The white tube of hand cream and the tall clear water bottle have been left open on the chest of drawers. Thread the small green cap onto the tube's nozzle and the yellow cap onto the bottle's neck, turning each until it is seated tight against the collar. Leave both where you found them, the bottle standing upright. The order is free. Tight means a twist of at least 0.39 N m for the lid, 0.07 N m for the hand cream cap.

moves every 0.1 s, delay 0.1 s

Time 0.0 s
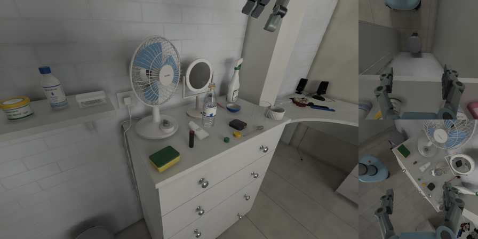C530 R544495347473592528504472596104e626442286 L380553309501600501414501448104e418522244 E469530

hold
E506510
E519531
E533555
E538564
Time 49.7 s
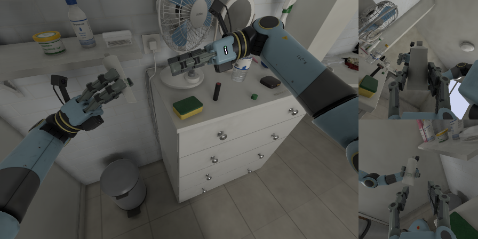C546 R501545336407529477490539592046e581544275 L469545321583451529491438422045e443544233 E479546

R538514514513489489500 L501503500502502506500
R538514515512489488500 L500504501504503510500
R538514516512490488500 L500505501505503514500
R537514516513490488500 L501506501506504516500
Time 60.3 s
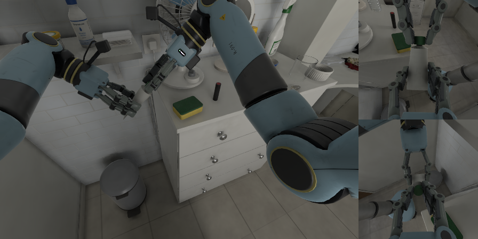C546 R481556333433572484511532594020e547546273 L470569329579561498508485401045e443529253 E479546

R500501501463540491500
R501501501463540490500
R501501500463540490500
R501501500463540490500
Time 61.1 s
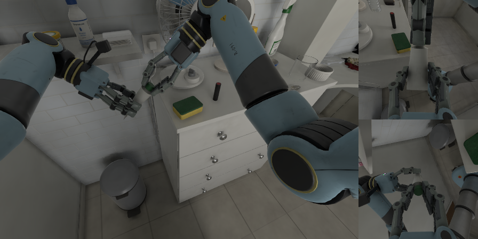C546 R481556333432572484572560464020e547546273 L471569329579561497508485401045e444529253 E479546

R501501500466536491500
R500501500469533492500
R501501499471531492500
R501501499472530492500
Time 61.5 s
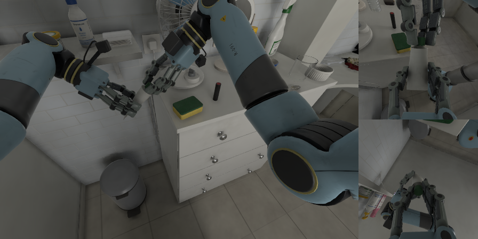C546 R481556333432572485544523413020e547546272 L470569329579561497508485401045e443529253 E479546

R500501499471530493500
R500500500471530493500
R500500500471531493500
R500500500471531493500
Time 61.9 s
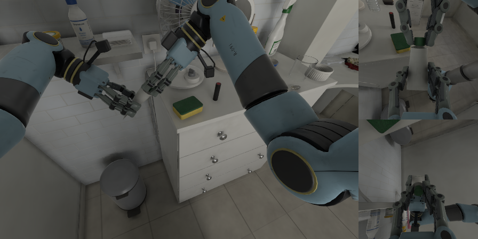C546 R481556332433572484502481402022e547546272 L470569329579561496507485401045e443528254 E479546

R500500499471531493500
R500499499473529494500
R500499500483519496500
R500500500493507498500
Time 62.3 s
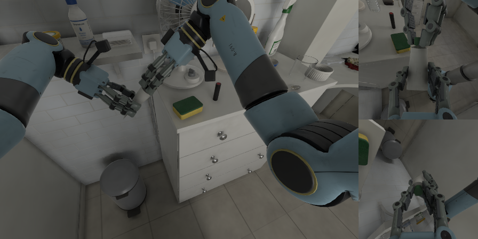C546 R481556332433572485465450421021e547546272 L470569329579561496507485401045e443529254 E479546

hold
hold
R500500499500501500525
hold
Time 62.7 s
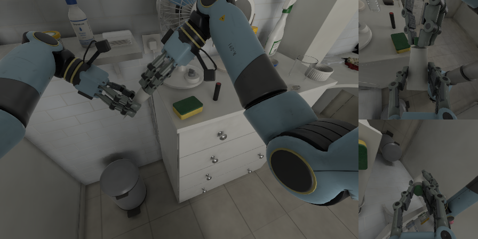C546 R481556332433573484464450422021e547546272 L470569329579561496507485401045e443529254 E479546

hold
R500499500499500500500
hold
hold
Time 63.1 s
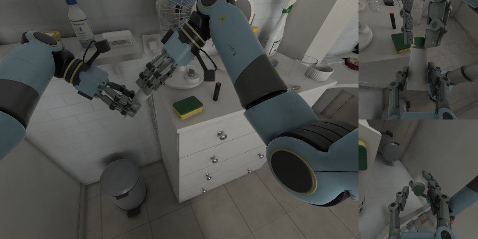C546 R481556332433572484464449422046e547546273 L470569329579561497508486401045e443529253 E479546

R506494500 L500498499500500499500
R516485503501499500500 L500494497499499496500
R527490506503497501500 L500491495498498493500
R535507507507493502500 L501488495497497491500
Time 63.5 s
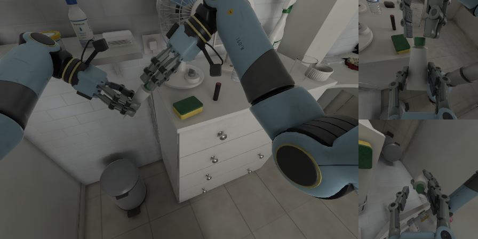C546 R487553334433573484465450420046e553545275 L470567328582557498508484402045e443530252 E479546

R530515505515484504500 L501487494496497490500
R515509502526472506500 L501487494496497490500
R503502500533465507500 L499488494496497490500
R499500500535463508500 L498489495496497490500
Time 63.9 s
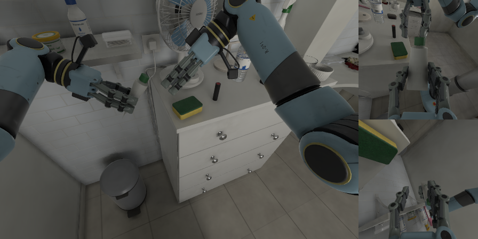C546 R495557335433572484501480402046e561546275 L470562326590544499510477403045e440532250 E479546

R499500500535463508500 L500490496496497489500
R501500500535463508500 L502491497497497489500
R501499499536463508500 L501492497497497490500
R500499499536463508500 L500493497496497490500
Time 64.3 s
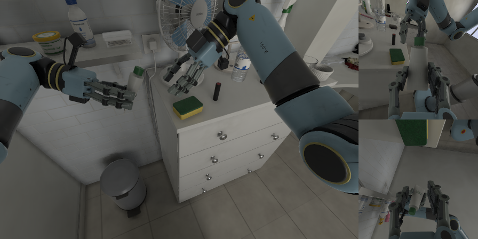C546 R495557335433572484553532421046e561546275 L470558324595530501510470405045e438533248 E479546

R499499499535463508500 L500494497496497490500
R500500500535462508500 L500494498496497490500
R500500500535462508500 L500494498496497490500
R500499500535463508500 L500494498496497490500
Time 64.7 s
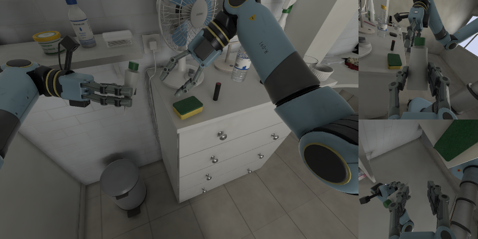C546 R495557336433573484574565485046e561546275 L470556324599516504509463408045e437535246 E479546

R500499499535463508500 L500494497497497490500
R500500499535463509500 L500494497497497490500
R500500499535462509500 L500495498496496490500
R501499500536462508500 L500495499496497490500
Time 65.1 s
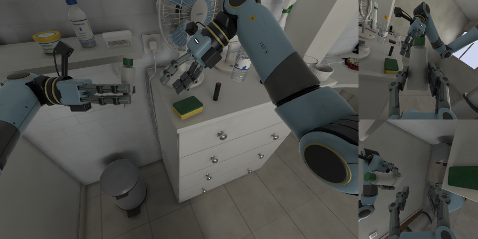C546 R495557335433572484553562557046e561546275 L470553323600501508508456410045e437536244 E479546

R498497499528472508518 L500495498496497490500
R494494497514488510500 L500494498496497490500
R490490495503499512500 L500495498497497489500
R487487495499503515500 L500495498497497489500
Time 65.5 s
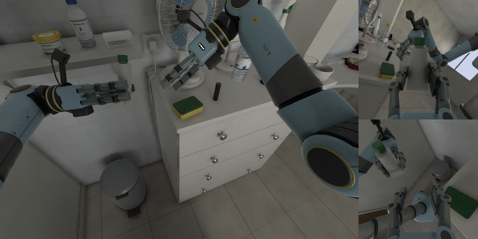C546 R493554335426566486528550582064e563547274 L470551322598487513504450413045e437538242 E479546

R485486495499503517500 L500495499496497490500
R485486495499503518500 L500495499496497491500
R486486495499504518500 L500495498496497490500
R487486495499504518500 L500495498496497490500
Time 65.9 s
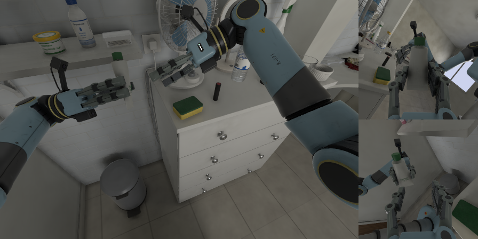C546 R486549333412545488518557580064e566549269 L470549322595473518500445417045e439540239 E479546

R487485495499504519500 L500495498497497490500
R486485495500504519500 L499495499497497490500
R486486495500504518500 L499495499496497489500
R486486495499503518500 L499494498496497489500
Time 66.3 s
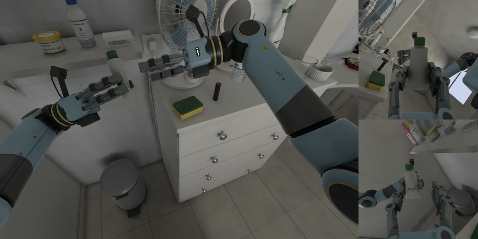C546 R480543330402520493507560579064e566551262 L469547321589460524495441420045e441542236 E479546

R488487495499503516500 L500494498497497491500
R490489496499503513500 L500496498498498493500
R493492497500502509500 L500497499499499495500
hold
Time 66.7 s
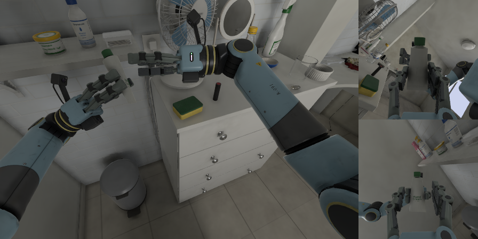C546 R476538329400500496497562579064e562552258 L469546321583452528491439422045e443544234 E479546

R500499500500500501500
L500499500500500500500
hold
R492500499
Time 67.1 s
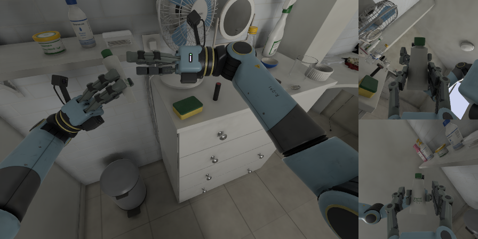C546 R476538329400499496497562579064e562552257 L469545321583451528491439422045e443544234 E479546

R479499499 L500500499
R471498499
R472499499
R481500499
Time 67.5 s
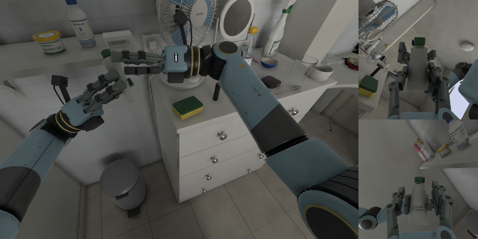C546 R465538329400499496497562579064e552552257 L469546321583451528491439422045e443544234 E479546

hold
R499499500
hold
hold
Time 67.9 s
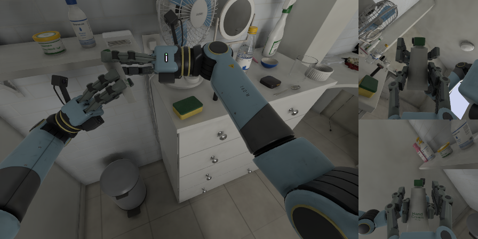C546 R463538329400499496497562579064e550552257 L469546321583451528491439422045e443544234 E479546

R500500499500500500460
R501500499500500500460
R501499500500500500460
R500499500500500500460
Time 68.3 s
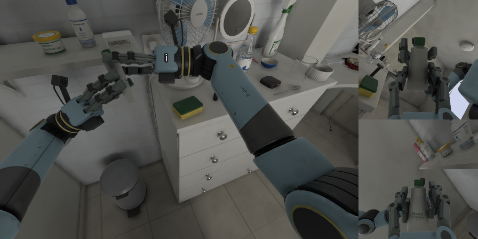C546 R463538329400499496497562579038e550552257 L469546321583451528491439422045e443544234 E479546

R500500500501500500462
hold
hold
hold
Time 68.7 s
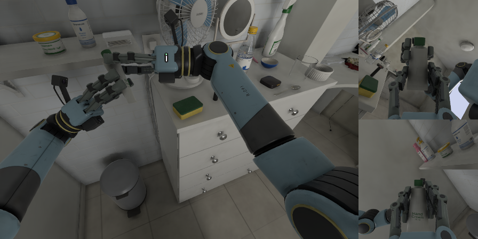C546 R463538329400499496497561579035e550552257 L469546321583451528491439422045e443544234 E479546

L500499499500500500528
hold
R500499499
hold
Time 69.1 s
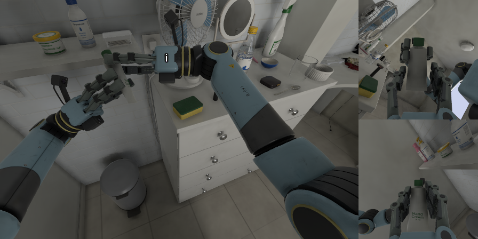C546 R463538329400500496497561579035e550552257 L469545321583451528491439422072e443544234 E479546

hold
hold
L495503498
L485508495
R506500504500502498500 L478512492
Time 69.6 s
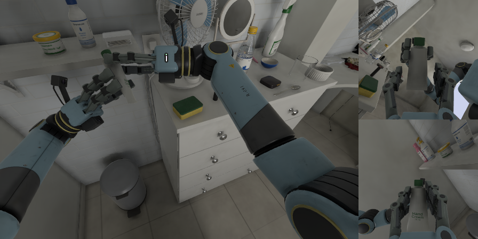C546 R463538329400499496497561579035e550552257 L467547320583451528491439422074e441544234 E479546

R517501511500504494500 L476514492
R530502519500505490500 L482510494
R540502526500507486500 L492504497
R544503530501509485500
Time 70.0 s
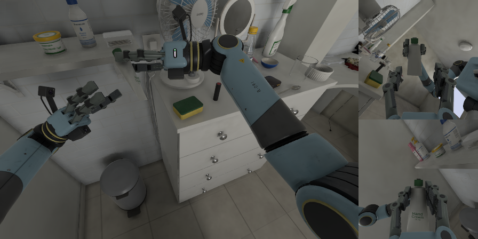C546 R472538335401511503508561579035e561551262 L459552317583451528491439422074e435542235 E479546

R545505532501509484500
R544506533501509484500
R542507535501509484500
R542509536501509484500
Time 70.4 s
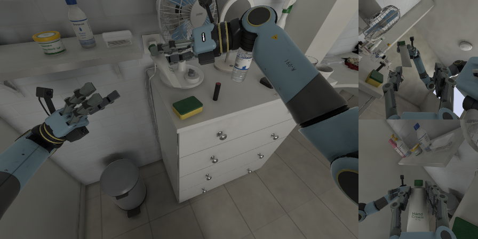C546 R491541349407533516533555577035e576546271 L459552317583451528491439422074e435542235 E479546

R542510537500510483500
R542511537500510483500
R541512537501509483500
R541514537501509483500
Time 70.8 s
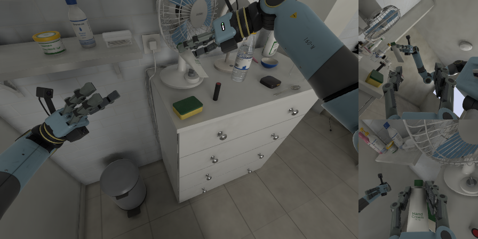C546 R509545365421554528555544571035e584540280 L459552317583451528491439422074e435542235 E479546

R540516537501510483500
R540519536501510483500
R538522535501510483500
R535526534501510483500
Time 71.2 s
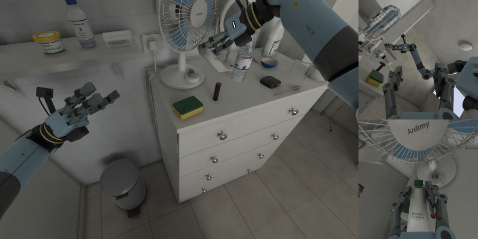C546 R526552381440570538572528563035e584535287 L459552317583451528491439422074e435542235 E479546

R531532531502510484500
R526538528503511485500
R522543525504512485500
R518545521504512486500
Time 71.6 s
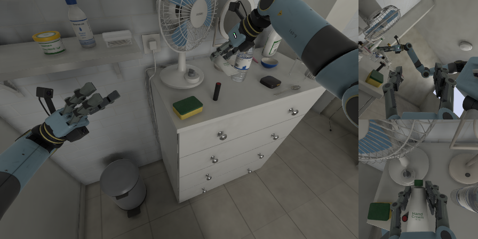C546 R539566394463580547585509552035e577535290 L459552317583451528491439422074e435542235 E479546

R514545517504511488500
R510539511503508492500
R504530504
R501519500
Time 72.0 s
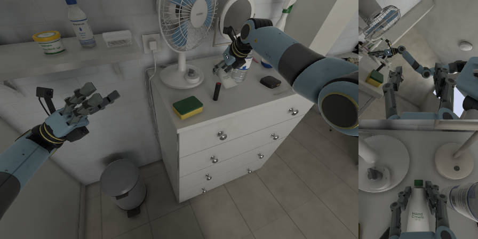C546 R545584401481582555592494540035e571535291 L459552317583451528491439422074e435542235 E479546

R499511498500500499500
R499506498
hold
hold
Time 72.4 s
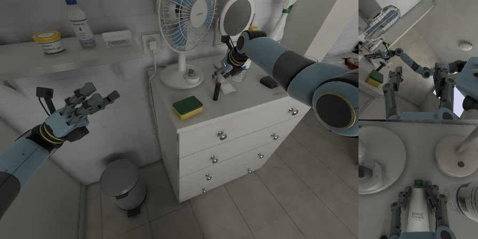C546 R545589401482582555592494540035e569535291 L459552317583451528491439422074e435542235 E479546

hold
R500500500500500500528
hold
hold
hold
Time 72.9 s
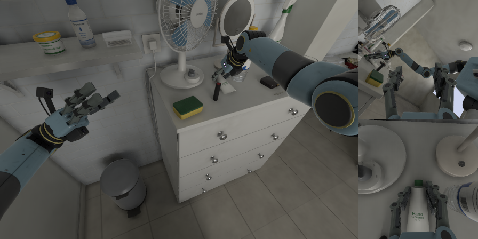C546 R545589401482582554592494540047e569535291 L459552317583451528491439422074e435542235 E479546

hold
hold
R500492497
R502480492
